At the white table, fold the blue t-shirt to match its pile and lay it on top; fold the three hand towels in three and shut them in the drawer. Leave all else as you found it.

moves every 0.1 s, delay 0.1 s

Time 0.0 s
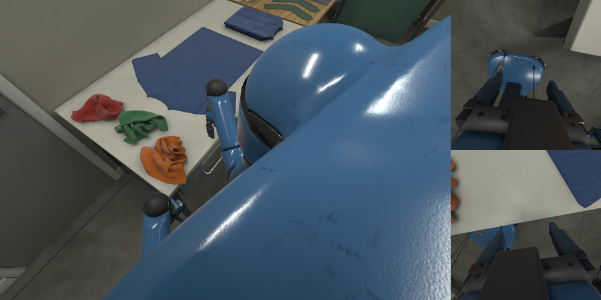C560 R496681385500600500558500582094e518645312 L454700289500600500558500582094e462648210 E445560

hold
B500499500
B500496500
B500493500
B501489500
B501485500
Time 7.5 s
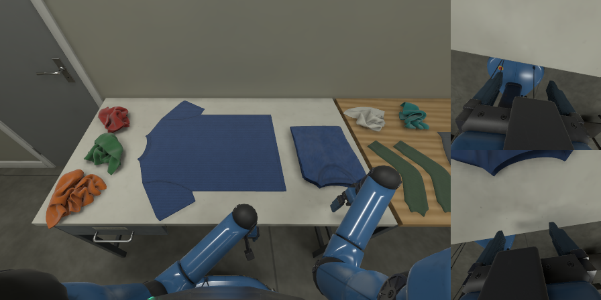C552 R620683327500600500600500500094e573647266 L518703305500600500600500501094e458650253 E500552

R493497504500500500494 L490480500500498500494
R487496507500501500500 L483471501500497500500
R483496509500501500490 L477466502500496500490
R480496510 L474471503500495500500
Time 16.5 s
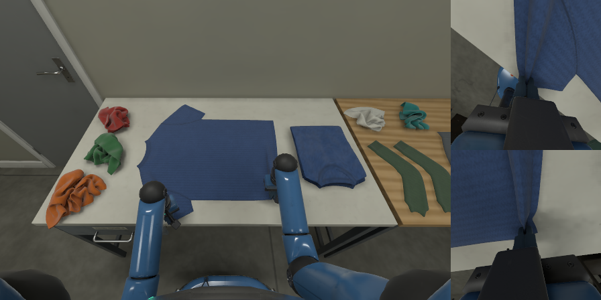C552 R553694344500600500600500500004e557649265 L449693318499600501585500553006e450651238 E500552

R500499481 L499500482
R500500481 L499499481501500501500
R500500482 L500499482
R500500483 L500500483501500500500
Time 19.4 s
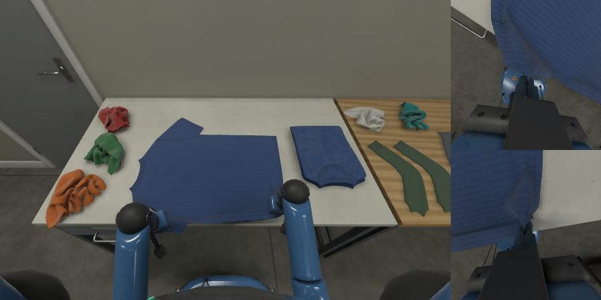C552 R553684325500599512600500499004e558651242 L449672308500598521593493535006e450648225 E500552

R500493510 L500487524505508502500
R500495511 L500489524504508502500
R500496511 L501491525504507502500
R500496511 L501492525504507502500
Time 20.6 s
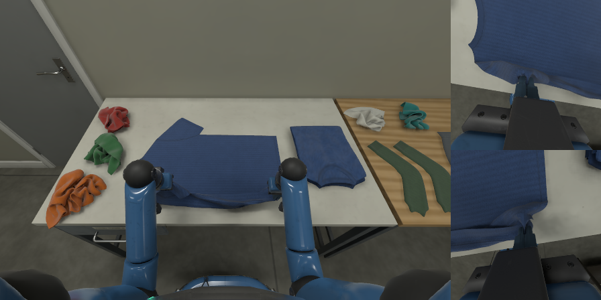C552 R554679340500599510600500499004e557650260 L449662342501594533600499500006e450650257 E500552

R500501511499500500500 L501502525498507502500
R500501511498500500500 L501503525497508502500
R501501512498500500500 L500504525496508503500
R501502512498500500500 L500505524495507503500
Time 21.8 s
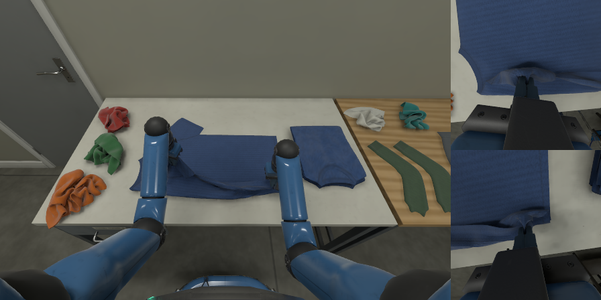C552 R554684354501600500600499499004e556645278 L450671374500600509593503464006e450637295 E500552

R500508507497500500500 L500516517492508501500
R500508504497500500500 L500517512492508500500
R500507502497500500500 L500519507492508500500
R500507501497500500500 L500520504493507500500
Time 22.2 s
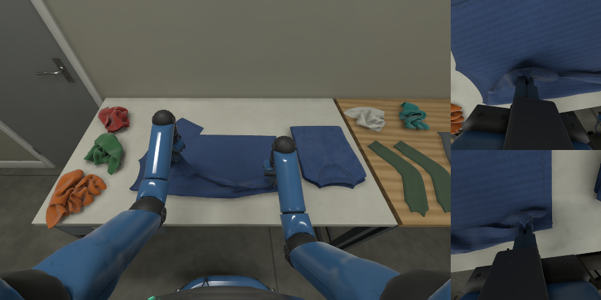C552 R554687357501600495600499499004e556644282 L449679381500600496588498452006e450629305 E500552

R500506500496500500500 L500518503494506500500
R500505499497500501500 L500514501495504499500
R500503499498500501500 L500510500497503499500
L500505499499501500500
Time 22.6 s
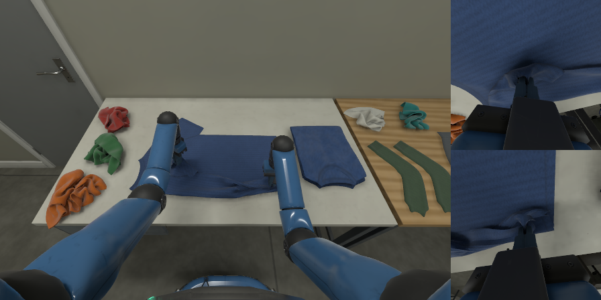C552 R554690357500600490600500499004e556643284 L450686382500599486584492446006e450625310 E500552

R500500500 L500501499
hold
hold
hold
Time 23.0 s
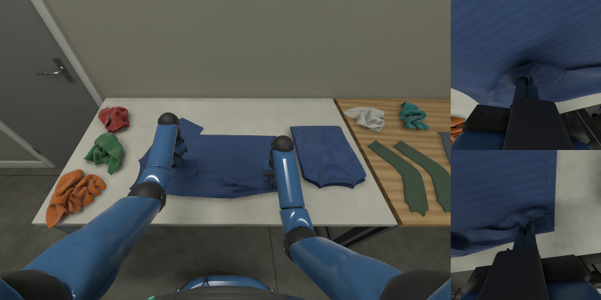C552 R554690357500599490600500499004e556643284 L450687382500599486584492446006e450625310 E500552

hold
R500497498501501500500 L500495496503498500500
R500494495503501501500 L500489492506494500500
R500491492505501502500 L500484486508490500500
R500489490505501502500 L500479481510488500500
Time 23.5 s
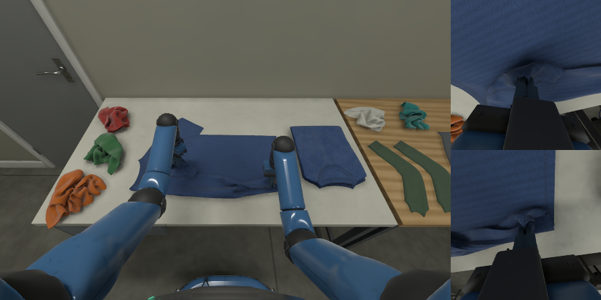C552 R554689356499600493600501498004e557644280 L450684379501600492587496451006e450632302 E500552

R500488490505502502500 L500478478511488499500
R500489490505502502500 L500480478510487499500
R500491490505502502500 L500483478509487499500
R500492490504503502500 L500484477508487499500
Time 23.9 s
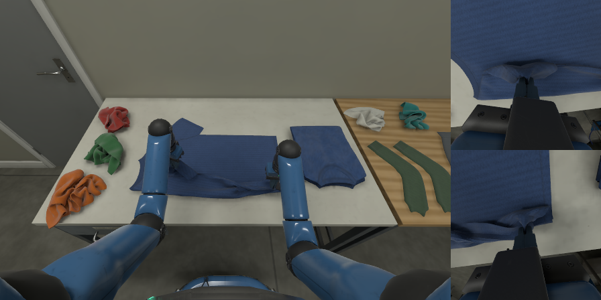C552 R554684352496600501600504496004e557647274 L450675370501600508595501468006e450641287 E500552

R501493489503503503500 L499486476507487499500
R500494488503503503500 L499488475506488499500
R500496488502503502500 L500491474505488498500
R500497488501503502500 L500493473505488498500
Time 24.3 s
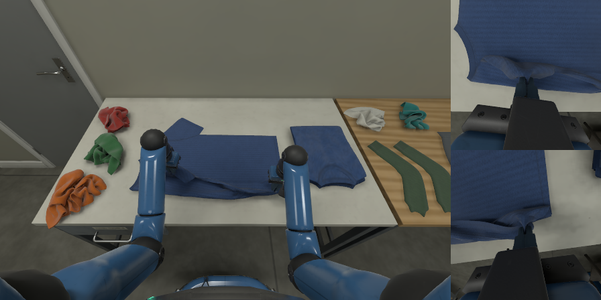C552 R554681347492599506599509491004e558649267 L449669359500598519599502487006e450646274 E500552

R500498487501504502500 L499494472504487498500
R500498487501504502500 L500494472504487497500
R500498486501504502500 L500495471504488496500
R500498486500505502500 L500496469503488496500
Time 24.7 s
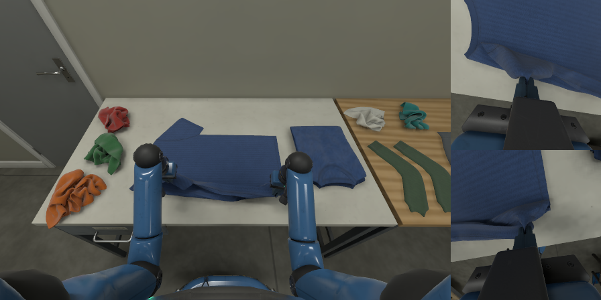C552 R554680341489599509598512486004e558650260 L449666347500596527600498506005e450650260 E500552

R499499485500506502500 L500496468502488496500
R499499485500505502500 L499497469502488496500
R500499486500505502500 L499498470502488496500
R500500486500506502500 L499499469501488497500
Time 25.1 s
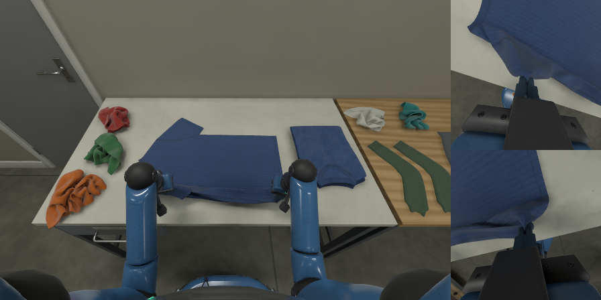C552 R553680335487599510597515478004e558651254 L449665333501595531597491524005e450651245 E500552

R500501486500506502500 L499501469499489498500
R500502486499507502500 L500503469498489498500
R500504487499507502500 L500505469497489498500
R500506487499507502500 L499508469495489498500
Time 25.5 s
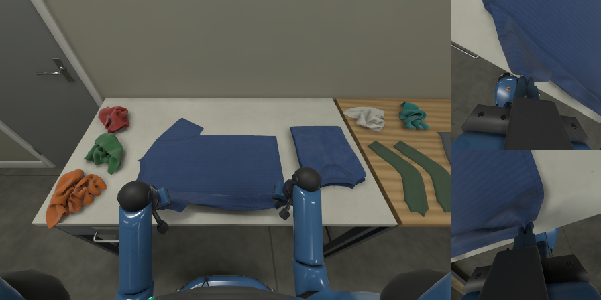C552 R553680329485598510593517469004e558651247 L449665319499596529591488541005e450650232 E500552

R500508487499508502500 L499510469494490497500
R500509487498509502500 L500511470494490497500
R500509488498508502500 L500511472493491497500
R500508490499507501500 L500511475493492498500
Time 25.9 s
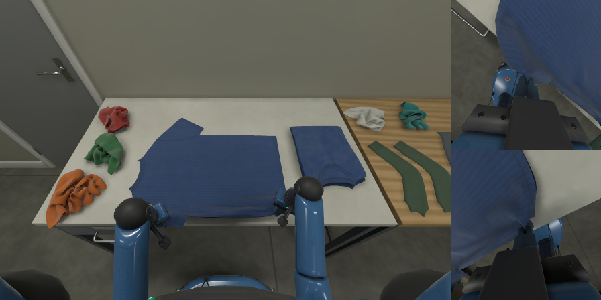C552 R553684323484598510588519457004e557651241 L449670306499598521582489556005e450647221 E500552

R500507492499505501500 L500509482495494498500
R500504495499503501500 L500506488496496499500
R500502497 L500502494
R500501499500501500500 L500500498
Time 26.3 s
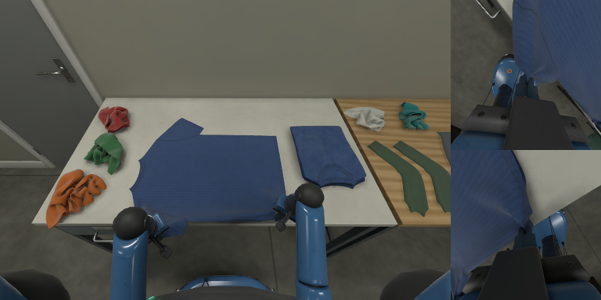C552 R553686320483598510585520451004e557651238 L449673299500599514577492563005e451646217 E500552

R500500500
L500500500
hold
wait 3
R500498502500503501500 L500497504502497499500
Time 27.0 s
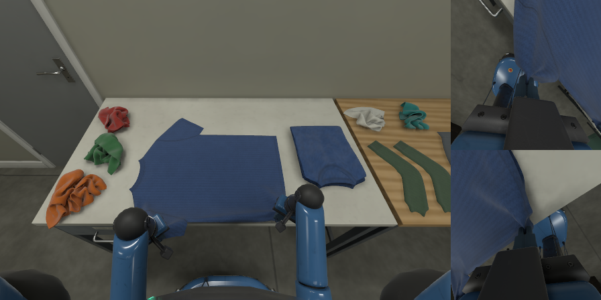C552 R553687320483598510585520451004e557650237 L449673299500599514578492563005e451646217 E500552

R500496505499507502500 L500493510505493498500
R500494507499511503500 L500490515507490498500
R500492509498514504500 L500488519508488498500
R500492509498515505500 L500488521508487497500
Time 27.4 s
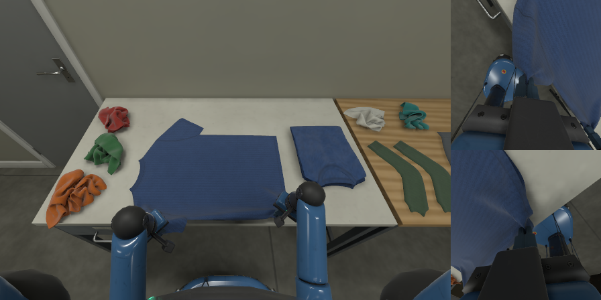C552 R553684323480597511575523438004e557651241 L449669305500597523568483572005e451647219 E500552

R500493510498515505500 L500489521507487496500
R501494510498515505500 L500489521506487496500
R500494510497515504500 L500490520505488496500
R500495509497515504500 L500492520504489496500
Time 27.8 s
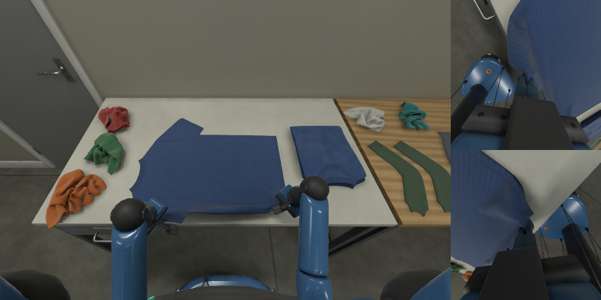C552 R553681327476596513557525422004e558651245 L449665314500595532551472581005e451649226 E500552

R500496509497514504500 L500494521503488495500
R501497510497514504500 L501494521503489494500
R501497510497515504500 L501495521502489494500
R500497510496515504500 L500495521501490493500
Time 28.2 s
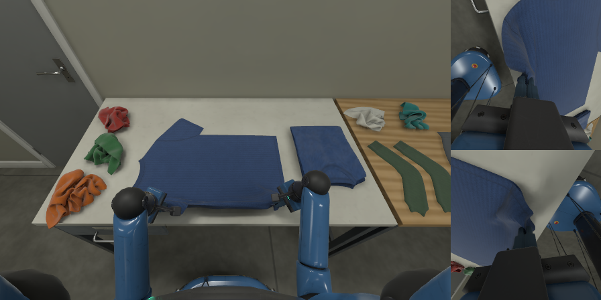C552 R554680331473595514537524410004e558651249 L449662323502593536534466588005e450650235 E500552

R500497510496514505500 L500495521500490493500
R500498509496514505500 L500496521500490493500
R500498510495514505500 L501497521499490492500
R500498510495514504500 L501497521499490492500
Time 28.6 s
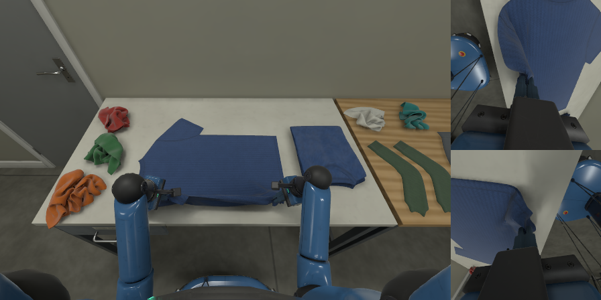C552 R553679336469594513515519403004e559651254 L449661333508593536516463592005e450651246 E500552

R501499509495514504500 L500497520498490493500
R501499509495514504500 L500499519497490494500
R500500508495514504500 L499501519496490495500
R500501508494514504500 L500503519496490495500
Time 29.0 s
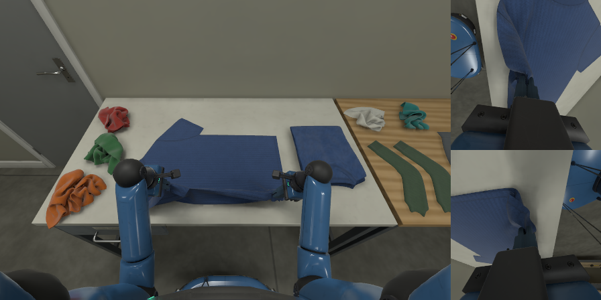C552 R554679340466593513493511401004e560650258 L449661342511594533498467594005e449650256 E500552

R500502508494514504500 L500505519495490494500
R500503508494514504500 L500508518494490493500
R500504508493514504500 L500510517494490493500
R501505508493514503500 L500512517493490494500
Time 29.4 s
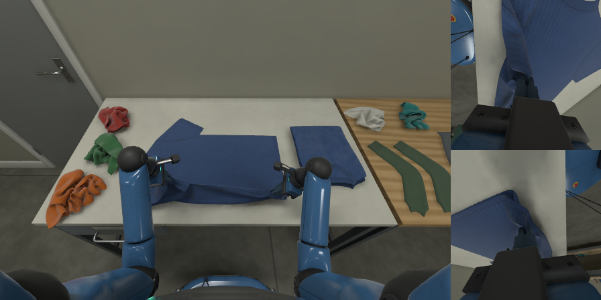C552 R553680344463592511471500404004e561650262 L449664350516595527480476595005e448649265 E500552

R501505507493513503500 L500513518493490494500
R500505507493513503500 L501513518493490493500
R500505507492513503500 L500513517493490493500
R500505508493513503500 L500513517493489493500
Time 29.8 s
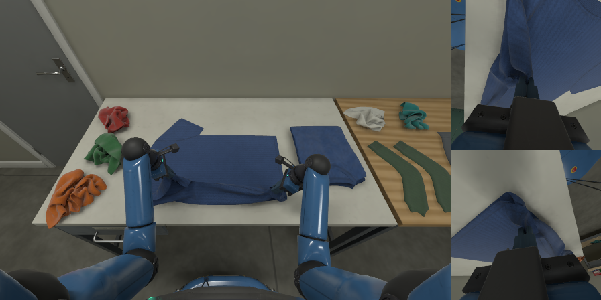C552 R554683347460591508453488413004e562649266 L449670358522596519464490593005e446646274 E500552

R500505508493513503500 L500512518493489494500
R500506507493513503500 L500513518493489494500
R501506507493513503500 L500514518493488494500
R501506507492514503500 L500514517492488494500
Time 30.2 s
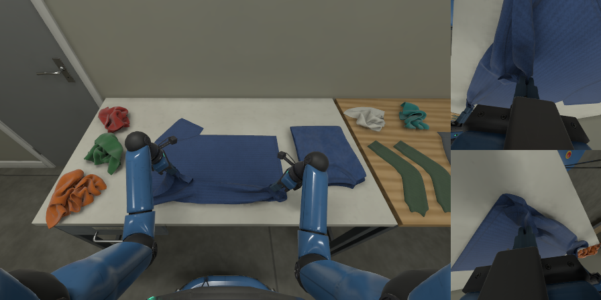C552 R554686350458590507437476426004e563648270 L449676366529595512448505585005e444643283 E500552

R500506507492513503500 L500514518492488494500
R500505508492512502500 L500515518492488494500
R500505508492512502500 L500514519492488494500
R500506508492512502500 L500514520492488495500
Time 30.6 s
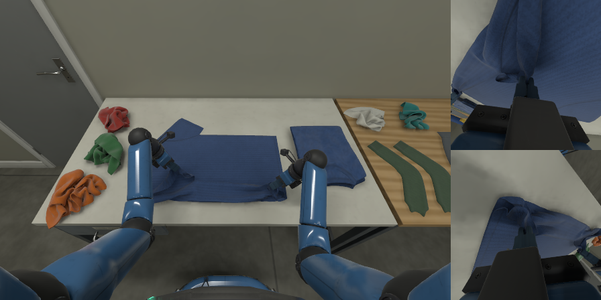C552 R554688354455589504426465443004e564647274 L449683374536593506435521573005e442638292 E500552

R500506508492512502500 L501513520492489495500
R500505508493510501500 L500512518493491495500
R501504507495508501500 L500510516494492495500
R500503505496506501500 L500507512496493496500
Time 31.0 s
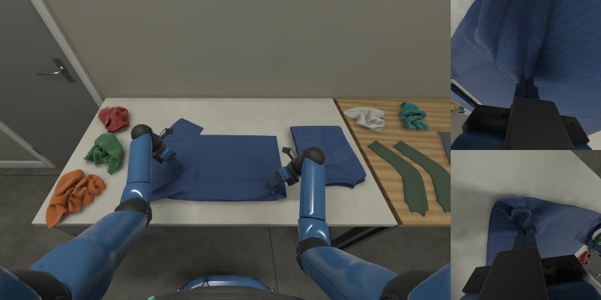C552 R554691357453588501419458459004e565645278 L450689382543590501427534559005e439630303 E500552

R500501504497504500500 L500504508497495498500
R500500502 L499502504
hold
hold
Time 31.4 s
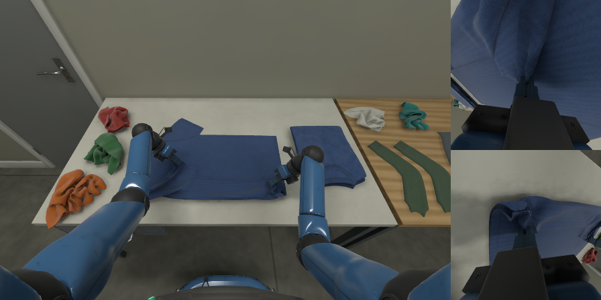C552 R554691358453589500418457463004e565644280 L449690384545589500425537555005e438627306 E500552

hold
hold
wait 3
R502500501 L499500502
R505499502 L497501504501500500500
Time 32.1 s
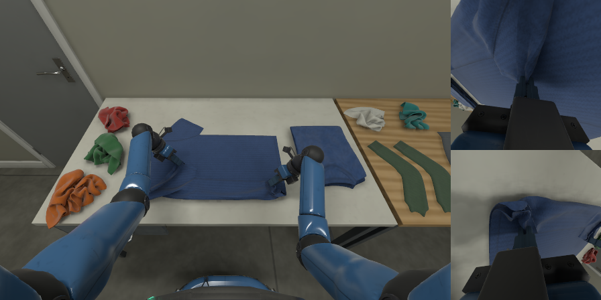C552 R554691358453589500418457463004e565644280 L449690385545589500425537555005e438627307 E500552

R508499504 L494501506502500500500
R510499505500500500514 L493500507503500500504
R511499505500500500506 L491500507504500501500
R512500504500501500519 L490500507505500502517
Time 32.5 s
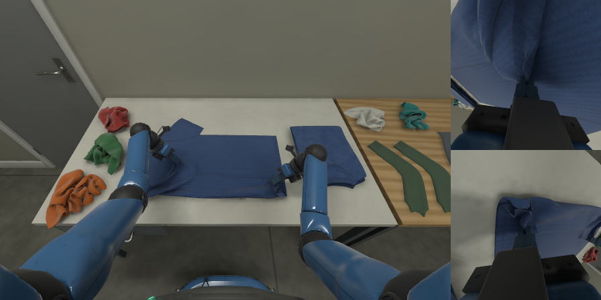C552 R558691360453588500418457463004e567643283 L446691387544590504425535557006e437625308 E500552

R512500503 L490500507505500502500
R512500503500500500500 L489500507505500502518
R512501502 L489499507504500501500
R513500501500500500512 L490499507503499501500
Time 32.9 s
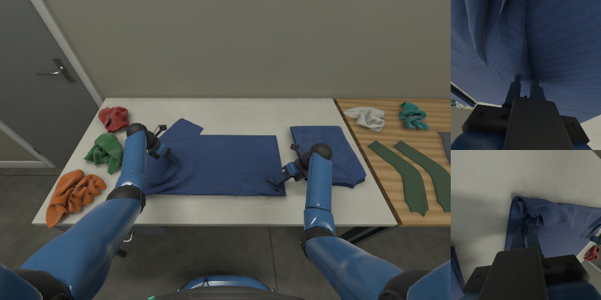C552 R563691362453588500418456463023e569642285 L441691391542590510425529559023e435625308 E500552

R514500501 L490500507502499501500
R515500501 L490500507502500502500
R514499501 L490499507502500502500
R513499500 L491499505502500501503
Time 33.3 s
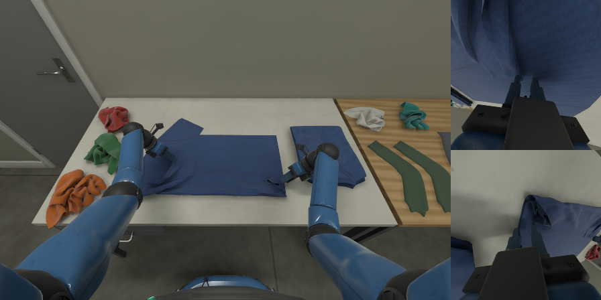C552 R570691362453588500418456463024e571641286 L437691394540591513424525559023e433623310 E500552

R511500500500500500503 L491499505502500501500
R509500500 L491499504502500502500
R506499500500499499500 L492499501502500503500
R505497500501499499500 L493498500502501503500
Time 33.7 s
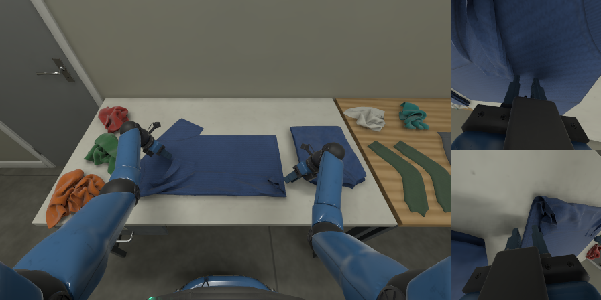C552 R574691362453588500418457463027e573640287 L433690395537591516423521560026e432622310 E500552

R505495501502497498500 L493496499502503503500
R504493501503495498500 L493493499503504503500
R504491501505494497500 L493492498503505504500
R504489500506493496503 L493490498504507505503
